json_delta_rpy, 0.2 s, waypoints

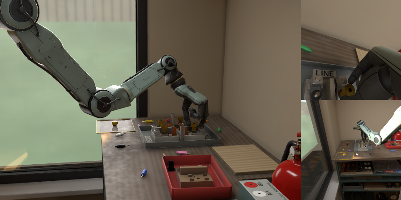R 722 207 75, 0 0 -100, 81 -59 0, 17, tips 19 30 149, 20 79 150, 8 53 90, -13 49 79. Base. Camera 219 -1145 500, 22 95 -22, 97 -23 0

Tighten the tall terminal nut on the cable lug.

{"arm": {"position": {"x": -1.7, "y": -1.0, "z": 1.0}, "rotation": {"roll": -0.3, "pitch": -0.5, "yaw": 19.0}, "grip": 0.16, "thumb": {"thumb_x": 0.0, "thumb_y": 0.2, "thumb_z": 0.0}, "index": {"index_x": -0.1, "index_y": 2.6, "index_z": 0.1}, "middle": {"middle_x": -0.2, "middle_y": -0.1, "middle_z": -0.1}, "ring": {"ring_x": 0.0, "ring_y": 0.0, "ring_z": 0.1}}, "base": {"forward": -0.3, "left": 0.0, "turn_left": 0.0}}
